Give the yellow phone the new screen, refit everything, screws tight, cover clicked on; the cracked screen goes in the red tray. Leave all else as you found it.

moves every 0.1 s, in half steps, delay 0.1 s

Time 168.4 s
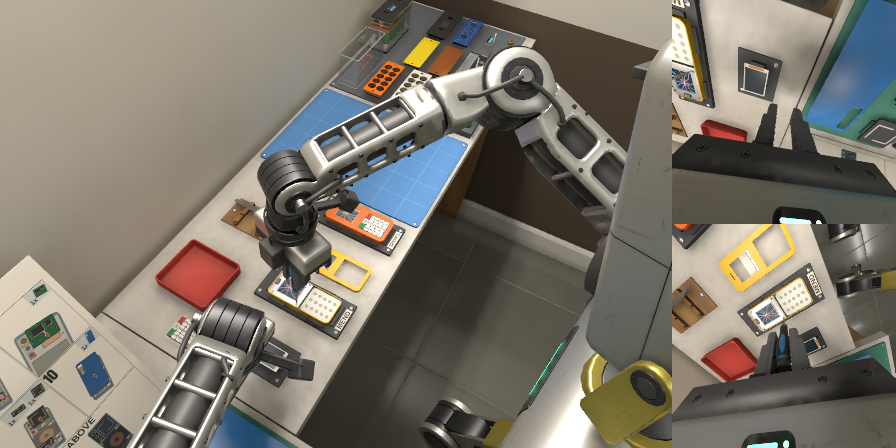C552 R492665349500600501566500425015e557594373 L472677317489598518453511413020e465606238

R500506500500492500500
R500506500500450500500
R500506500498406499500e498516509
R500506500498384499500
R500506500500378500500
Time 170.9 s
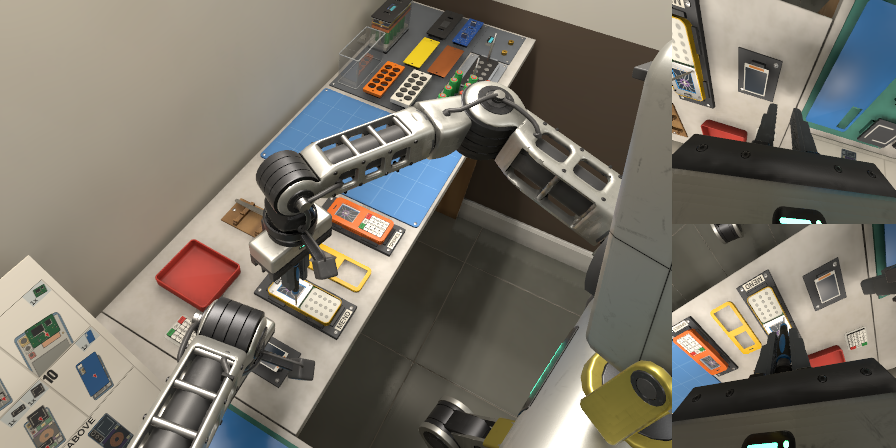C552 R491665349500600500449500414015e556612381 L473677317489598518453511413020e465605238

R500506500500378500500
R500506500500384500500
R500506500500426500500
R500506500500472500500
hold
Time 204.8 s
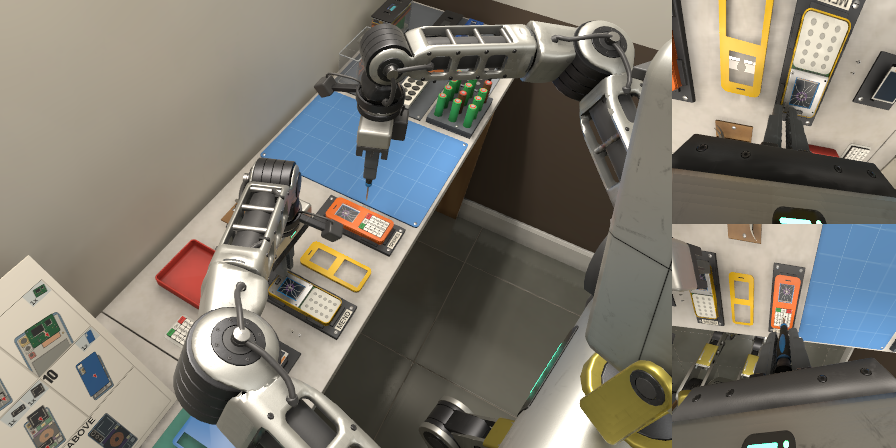C552 R521650393499600500516500599015e593600398 L486682364500600500450500414007e480612294

hold
hold
L500506500499500502500
L500512500499498502500
L500512500
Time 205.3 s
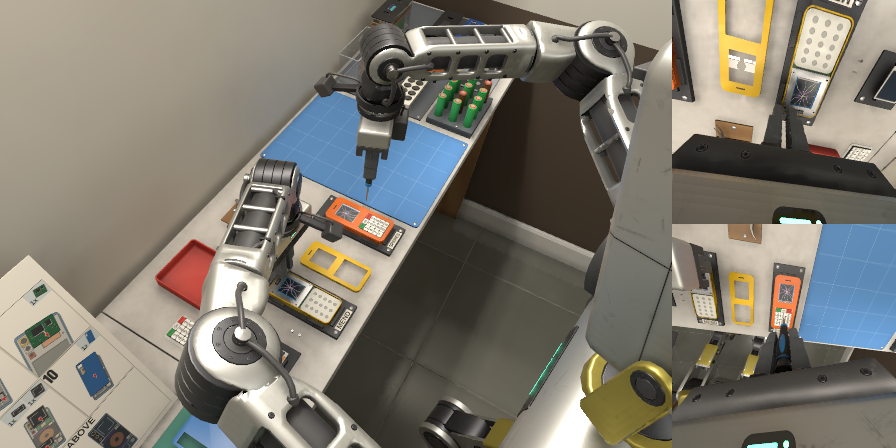C552 R521650393499600500516500599015e593600398 L486683364500600500450500413007e481613294

L500508500
hold
hold
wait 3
L498500499501500498500
L498500499502500497500
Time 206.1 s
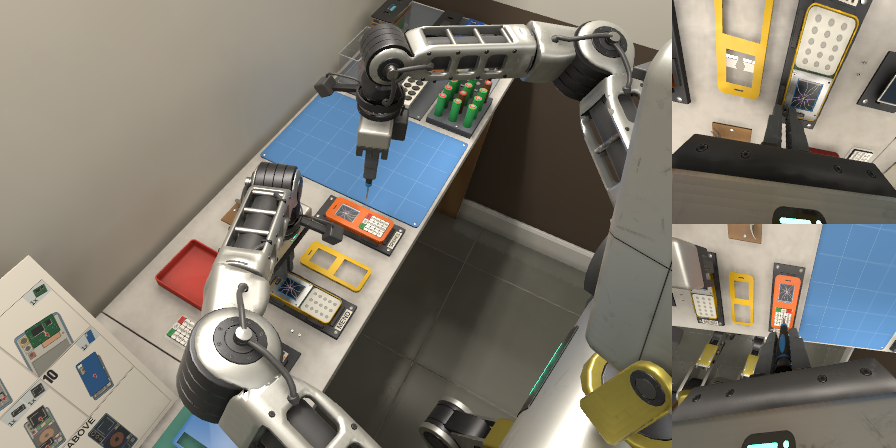C552 R521650393499600500516500599015e593600398 L485684364500600500450500413007e480613294

hold
hold
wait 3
L500500500500500500503
L500500500500500500503
L500500500500500500503
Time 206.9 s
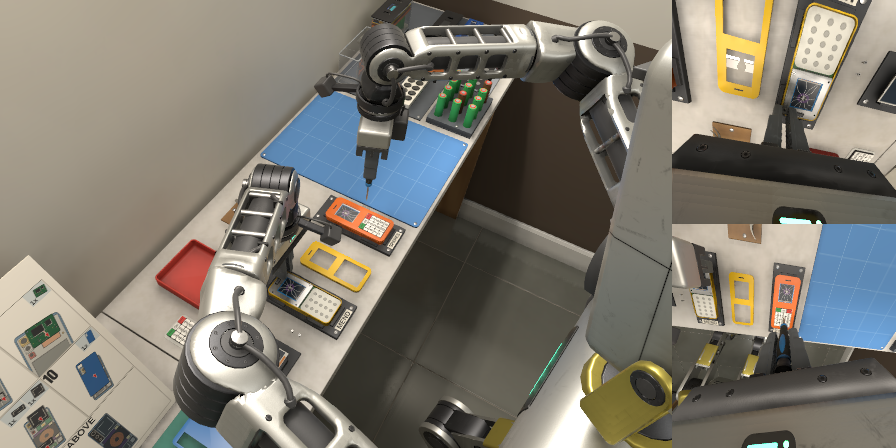C552 R521650393499600500516500599015e593600398 L486684364501600501450502413009e480614293

L498500499500500500497
hold
hold
hold
hold
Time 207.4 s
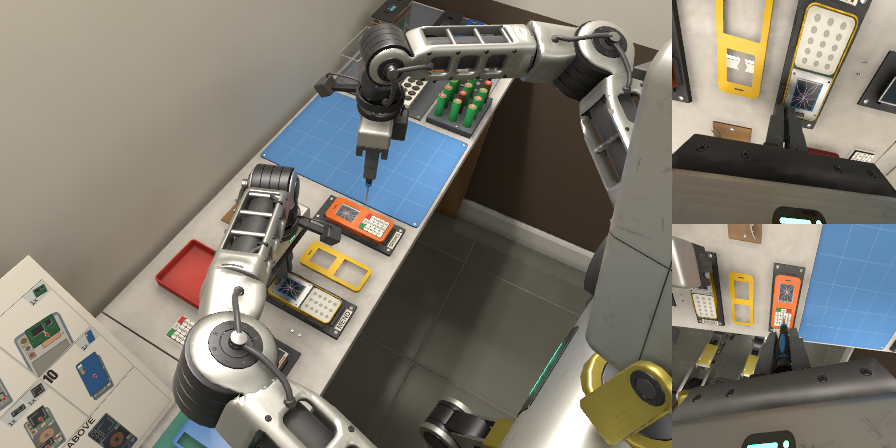C552 R521650393499600500516500599015e593600398 L485684364501600501450502413004e480614293

hold
L500500500500500500497
hold
hold
L500500500500500500509
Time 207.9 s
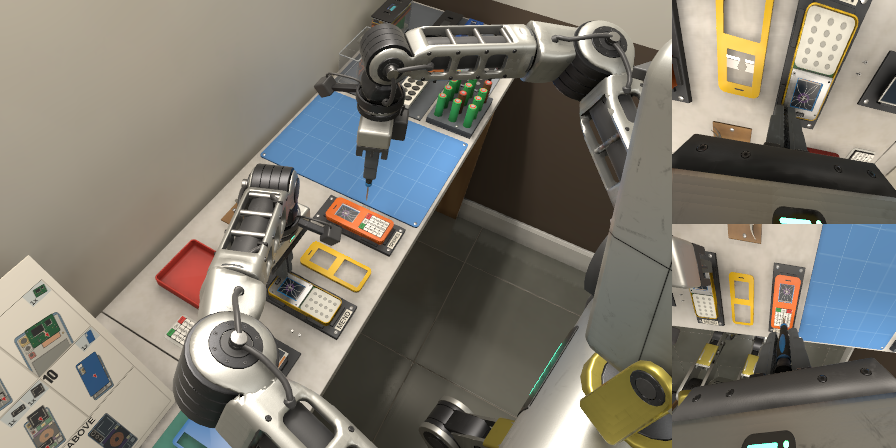C552 R521650393499600500516500599015e593600398 L485684364501600501450502413003e480614293

hold
hold
hold
hold
L500500500500500500504
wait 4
L500494500
L500488500
L500490500
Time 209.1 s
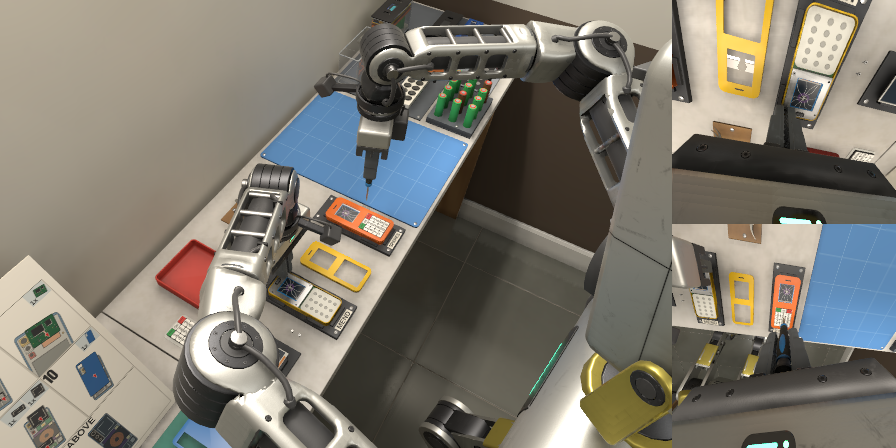C552 R521650393499600500516500599015e593600398 L485683364501600501450502413003e480613293

hold
hold
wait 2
L502490478500500500509
L501484454
L501486432
